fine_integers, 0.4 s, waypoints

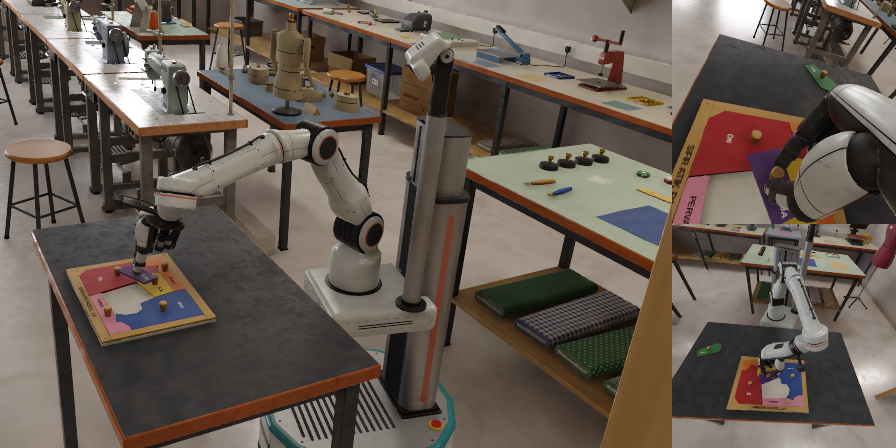R 684 144 886, 28 -4 -96, -9 -100 2, 3, tips 21 49 176, 22 84 178, 9 63 98, -14 58 86, -30 57 78. Base. Camera 754 1751 1711, -31 -86 -40, -95 30 8
68420,14413,88615,30775,-1394,4414,313,2148,4882,17624,2225,8395,17791,894,6256,9757,-1392,5830,8624,-3047,5710,7822,0,0,0

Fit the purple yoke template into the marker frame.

69291,15874,86919,30489,-3473,4168,0,2147,5210,17547,2205,8218,17729,883,6233,9716,-1406,5855,8595,-2941,5677,7888,-12,11,0
